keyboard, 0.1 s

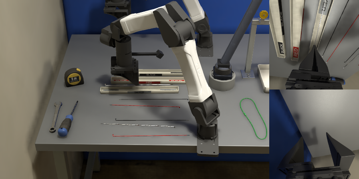R -54 894 1772, 2 100 -2, -11 -2 -99, 75. L -20 974 1400, 0 100 1, -1 1 -100, 0. Camera 1015, -2 58 81, 100 3 0

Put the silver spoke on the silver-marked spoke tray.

L> d1 f7 s1 x1
